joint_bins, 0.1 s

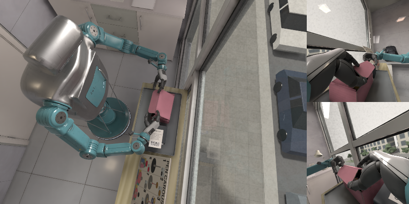R joints 24 23 -16 91 102 -57 -13, 483 -74 130, -22 90 -38, 86 36 36, 37, tips 15 11 125, 15 83 125, 6 43 75. L joints 33 28 -24 79 118 -66 -44, 480 95 124, -25 -82 -52, -59 55 -59, 26, tips 15 -19 124, 15 -75 125, 6 -43 74. Torso joints 332. Base. Camera 513 -334 1082, -4 33 -94, 98 18 3

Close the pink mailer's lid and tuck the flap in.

127 130 126 131 124 134 144 110 128 128 128 128 129 128 128 128 128 128 130 127 128 131 128 131 81 128 128 128 128 127 128 128 128 128 128 128 128 128
